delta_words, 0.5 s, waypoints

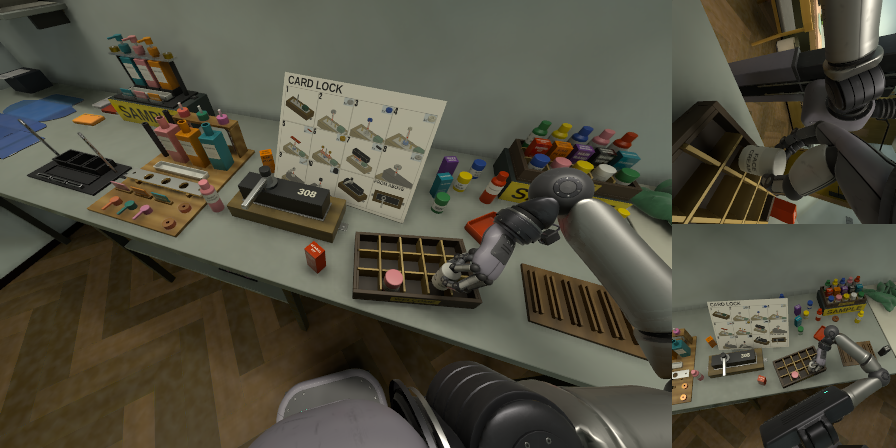R 215 393 195, -47 85 22, -42 0 -91, 29, tips 13 17 104, 20 59 106, 5 58 105, -8 37 46. Base. Head -13 52. Camera 493, 0 78 62, 100 0 0

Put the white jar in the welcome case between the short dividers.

R down 16 close 15t500514497i499491498m501496499r500500500 B500500500
